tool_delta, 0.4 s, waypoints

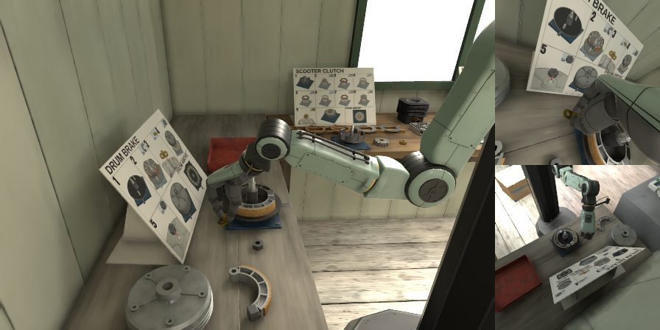R -58 491 684, 0 100 -1, -81 0 59, 0, tips 19 44 148, 21 71 150, 8 54 76, -14 51 67. Camera 575, 0 45 89, 100 0 0

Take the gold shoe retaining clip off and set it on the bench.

R527485555500500518500t503514495i502485495m500499501r500499501
